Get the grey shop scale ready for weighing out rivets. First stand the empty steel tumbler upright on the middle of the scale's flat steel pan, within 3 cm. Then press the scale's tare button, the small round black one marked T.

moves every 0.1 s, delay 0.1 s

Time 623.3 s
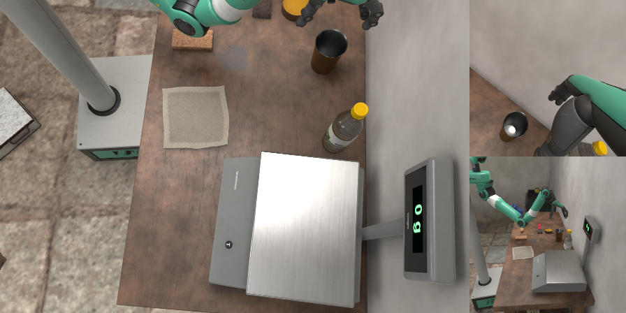C575 R554692374500600500600500506119t521486652i530630654m506630655

hold
R500501501500501500500t500504501i500495501m500495500
R499503502501503499500
R498506503502506498500t500505501i500497501
R497508504502509498500t500501500
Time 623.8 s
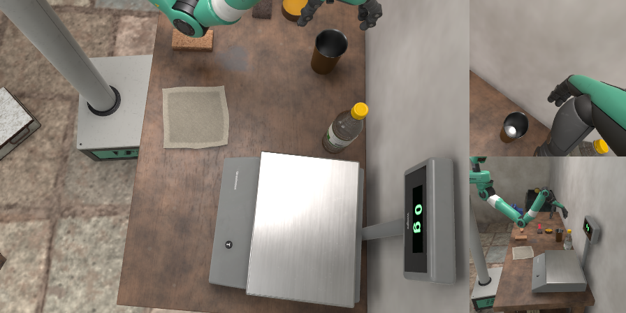C575 R553693374501600501600499502114t521490653i530625655m506626654

R497510505503512497500
R497511505504515496500
R497511504504516496500
R497510505504517495500
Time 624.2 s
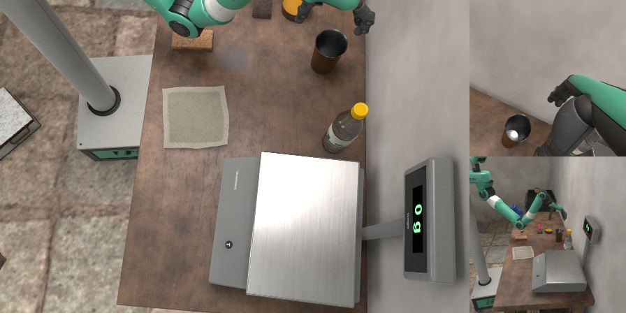C575 R552698377508599506598493479114t522491653i530625655m506625655

R497510505505517495500
R497510504505516496500
R497509504504516496500
R497509505504516496500
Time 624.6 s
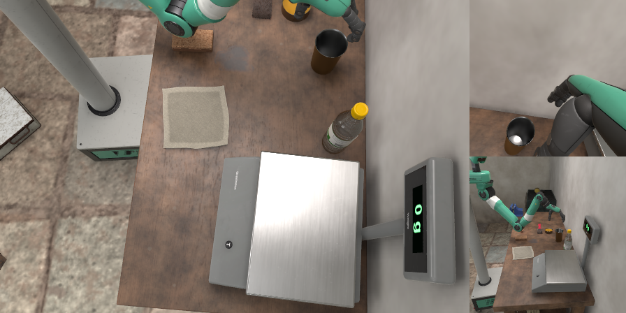C575 R551702379517598510588489454114t522491653i530625655m506625655

R497509504504516496500
R498509503504516496500
R498508505504516496500
R497509505504517496500
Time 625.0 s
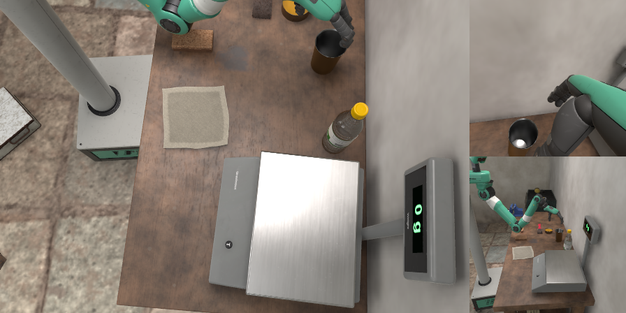C575 R550706380526596511573488433114t522491653i530625655m506625655

R498509504504517496500
R498509504504516496500
R498509504504516496500
R498509504504516496500
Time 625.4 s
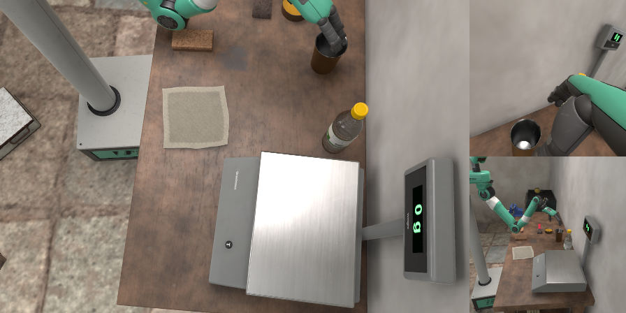C575 R550710382536593510553489416114t522491653i530625655m506625655

R499510505504516496500
R499510505504517496500
R500510504504517496500
R500511504504516496500
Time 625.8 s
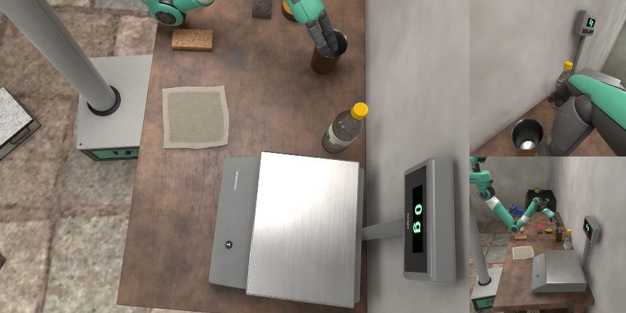C575 R550714384544590506529492404114t522491653i530625655m506625655

R501512504504516496500
R503512503504516496500
R504513503504515496500
R504512502503513497500
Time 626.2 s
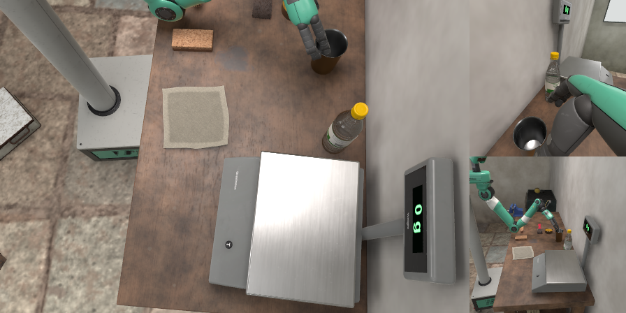C575 R551719385550587501507497400114t522491653i530625655m506625655

R504511501502508498500
R505509500501504499500
R503506500
hold
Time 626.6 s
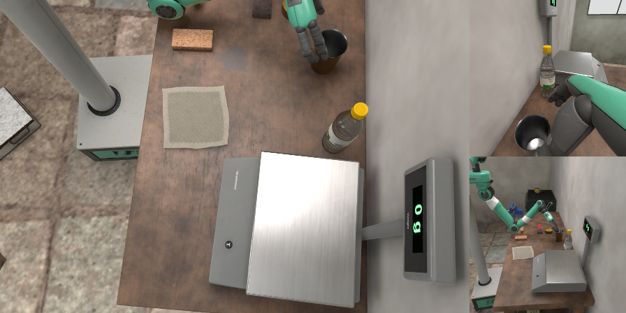C575 R553723385552585497496500400114t522491653i530625655m506625655

R500501500
hold
Rt500501500i500501499
R502502500t500504500i500498499m500496500
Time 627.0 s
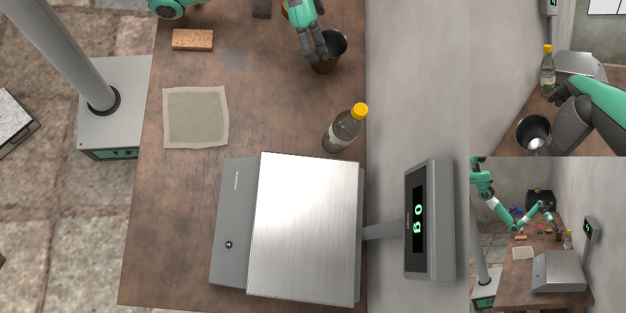C575 R553724385552585497496500400113t522491653i530625655m506625655

R505507500i500497499m500495500
R509514500t500506500i500495500m500495500
R513522499t500502500i500499500m500499500
R515525499t500506501i500496501m500498500
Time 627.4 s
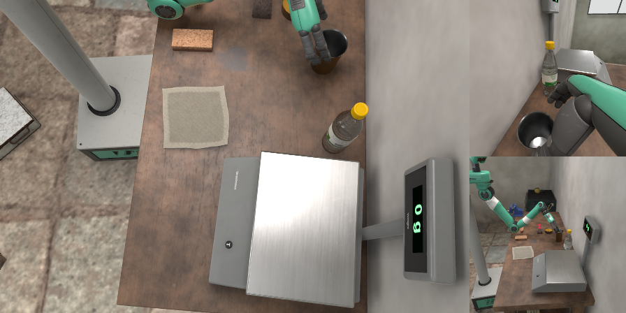C575 R557730385552586498496500400102t522497653i530620654m506620654

R514523499t500504500i500497500m500497500
R511517500t500505500i500495500m500495500
R508512500t500504500i500496500m500495500
R504507500t500504500i500495500m500495500
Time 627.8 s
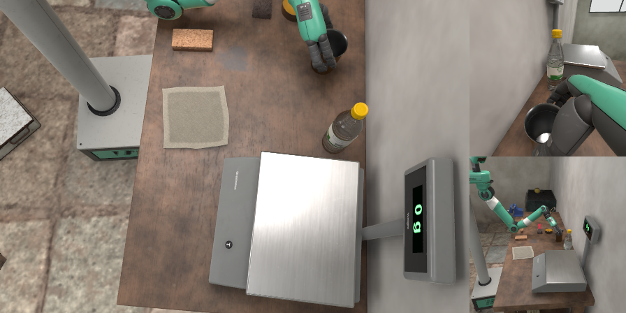C575 R562738385552586497496500400092t522503653i530615655m506616654

Ri500495500m500495500
Rt500504500i500498500m500499500
Rt500502500i500498500m500498500
Rt500504500i500495500m500495500
Rt500504500
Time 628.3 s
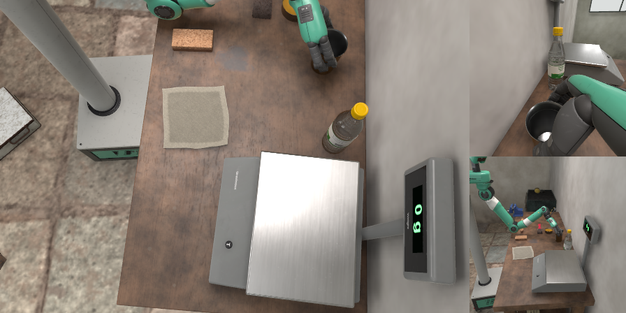C575 R562739385552586497496500400083t522507653i530610655m506611654

Rt500504500i500495500m500495500
Rt500504500i500495500m500495500
Rt500499500i500501500m500495500
Ri501500500m499500500
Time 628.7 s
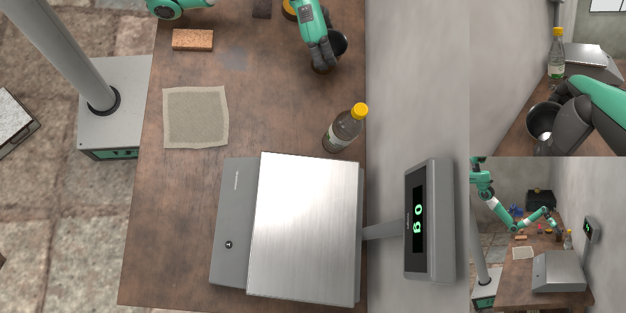C575 R562739385552586497496500400075t522510653i530606655m506605655

Rt500507500i500496500m500499500
Rt500514500i500492500m500498500
Rt500517499i500490499m500495499
hold
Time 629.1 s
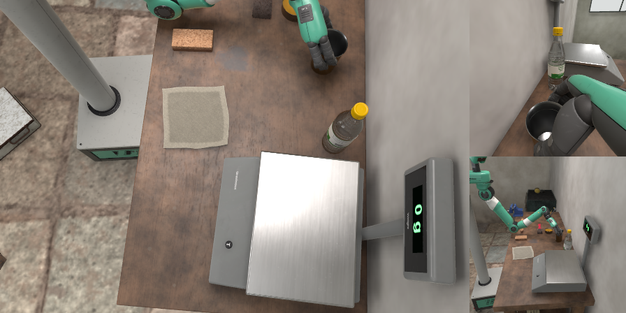C575 R562739385552586497496500400073t521511653i530605655m506605655

Rt501516499i499489500m500494499
hold
hold
R500499500
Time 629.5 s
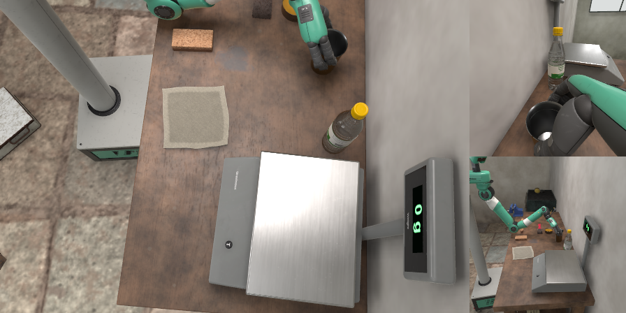C575 R562739385552586497496500400073t521511653i530605655m505604654

R500494500
R499487498
R496478493
R492470486501501500500
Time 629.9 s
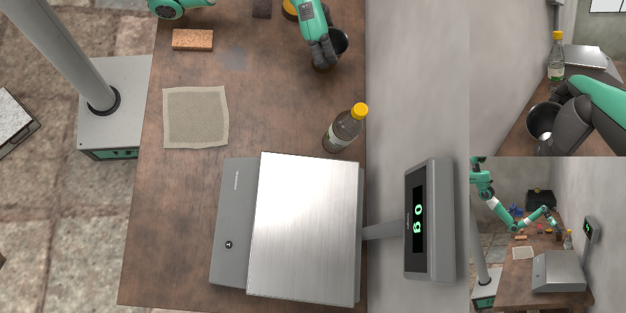C575 R561733384552585497496499400073t521511653i530605655m505604654

R486467475501502500500
R481469466500504500500
R477473461500506500500
R477477459500507500500
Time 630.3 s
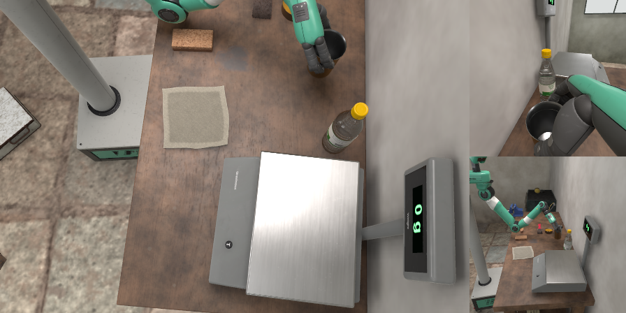C575 R554720370552585495490501400073t521511653i530605655m505604654

R477480457499508500500
R478481455499508501500
R479481454500509501500
R481483454500509500500
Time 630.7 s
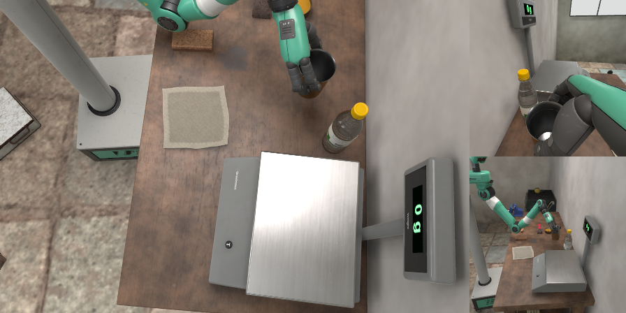C575 R545712352551585490480500402073t521511653i530605655m505604654

R484484453499509500500
R486485451499510500500
R489486450500510500500
R492488450500510500500
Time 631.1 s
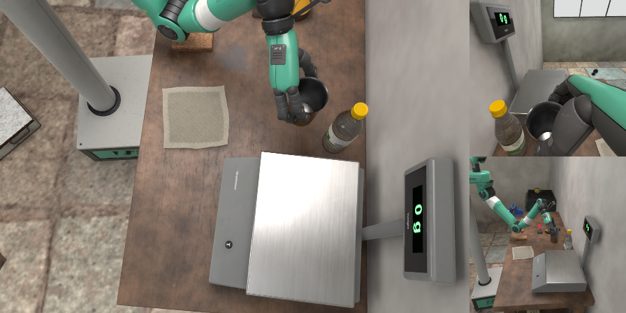C575 R538705328549585482465501406073t521511653i530605655m505604654

R495489449499510500500
R497490449499509500500
R499492448499509500500
R502494448499508500500
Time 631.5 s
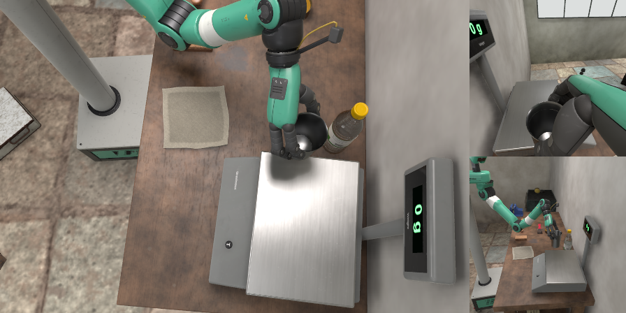C575 R536701304545586475452500413073t521511653i530605655m505604654

R504496448499507500500
R505498448499507499500
R506500448499506499500
R506502449499505500500
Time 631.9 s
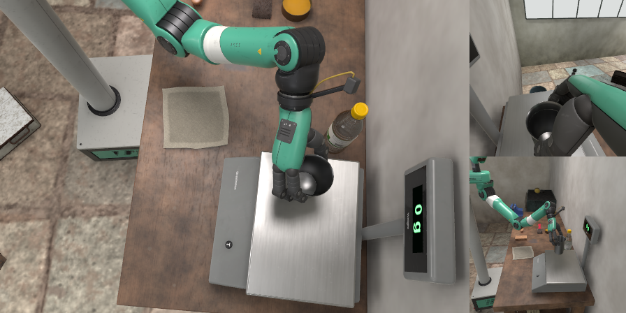C575 R538700280542586471443500418073t521511653i530605655m505604654

R506507457
R505512467
R503513480499500499500
R502512492
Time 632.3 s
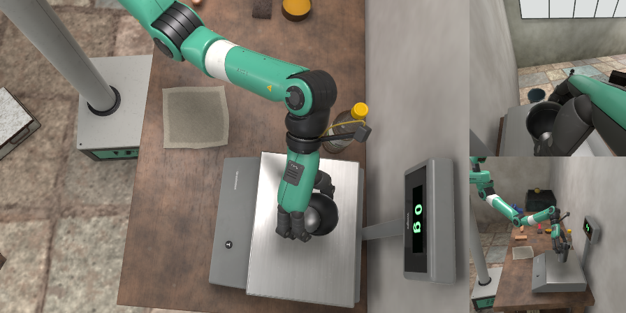C575 R540704265541586470441500419073t521511653i530605655m505604654

R502507499
hold
hold
hold
